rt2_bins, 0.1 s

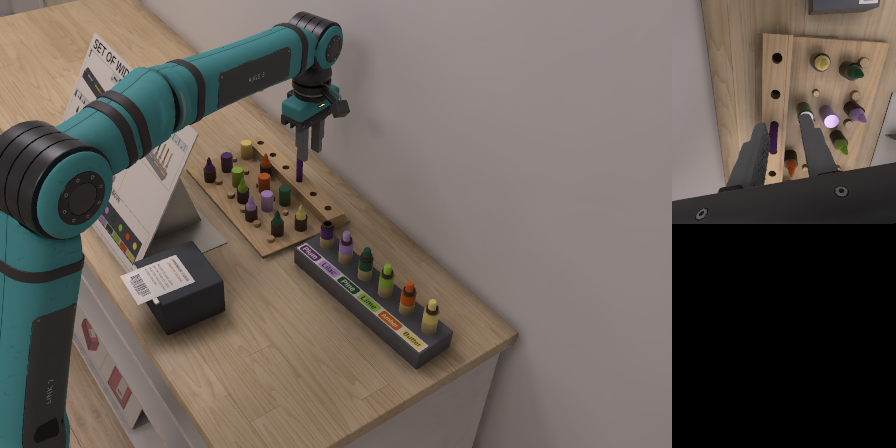R 760 236 146, 0 -1 -100, -97 -25 1, 30. Base. Camera 61 -710 971, 48 59 -65, 80 -60 5

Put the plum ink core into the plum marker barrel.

0 130 136 124 128 128 128 186 128 128 128
